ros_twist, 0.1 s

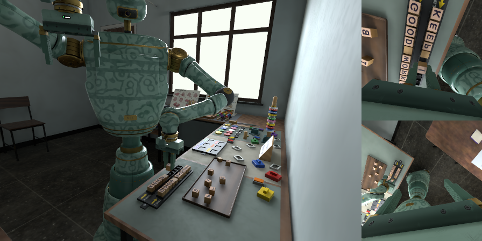R 385 -147 469, 0 0 -100, 0 -100 0, 110. L 306 155 67, -1 1 -100, -70 -71 0, 21. Base. Camera 965 6 437, -93 27 -24, 27 96 4

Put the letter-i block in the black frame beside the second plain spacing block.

right_twist: {linear: {x: 0.000, y: 0.000, z: 0.000}, angular: {x: 0.00, y: 0.00, z: 0.00}}
right_gripper: {position: 0.110}
left_twist: {linear: {x: -0.002, y: -0.003, z: -0.003}, angular: {x: 0.00, y: 0.00, z: 0.00}}
left_gripper: {position: 0.013}
cmd_vel: {linear: {x: 0.000, y: 0.000}, angular: {z: 0.00}}
